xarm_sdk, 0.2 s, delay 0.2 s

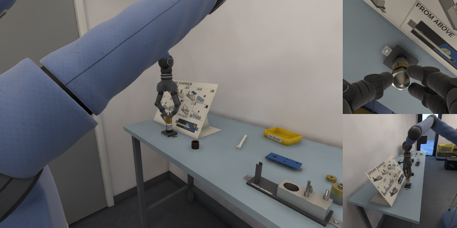R 740 135 123, 0 0 -100, 50 -87 0, 20, tips 0 -21 175, 15 19 177, -15 24 178. Base. Camera 141 -574 389, 63 72 -28, 74 -67 -3
arm.set_servo_cartesian([739.6, 135.2, 123.2, 179.9, 0.2, 29.8])
arm.set_gripper_position(112)
arm.move_thumb(0.0, -21.1, 175.5)
arm.move_index(15.2, 19.1, 176.7)
arm.move_middle(-15.2, 23.9, 178.0)
base.move(0.0, 0.0, 0.0)

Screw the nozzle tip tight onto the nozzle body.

arm.set_servo_cartesian([739.5, 136.2, 121.8, 179.8, 0.0, -16.5])
arm.set_gripper_position(29)
arm.move_thumb(0.0, -12.7, 172.5)
arm.move_index(15.2, 15.7, 175.5)
arm.move_middle(-15.2, 13.4, 174.8)
base.move(0.1, 0.0, 0.0)
